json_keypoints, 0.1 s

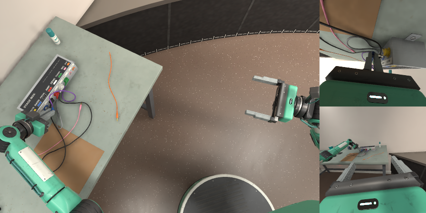R 509 -67 246, 56 82 -7, 83 -56 5, 110. L 736 651 43, 54 -47 -70, 69 73 4, 6. Camera 340 288 959, 30 -8 -95, -29 -96 -1
{"right": {"points": [442.0, -165.7, 254.9, 455.7, -30.4, 243.2, 563.2, -103.3, 249.1]}, "left": {"points": [671.0, 707.3, 127.6, 744.6, 661.1, 43.8, 726.5, 641.9, 42.7]}}

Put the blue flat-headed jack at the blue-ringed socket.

{"right": {"points": [442.0, -165.6, 254.7, 455.7, -30.3, 243.2, 563.3, -103.2, 249.1]}, "left": {"points": [673.4, 710.1, 128.5, 752.2, 669.4, 45.1, 723.8, 639.2, 43.3]}}
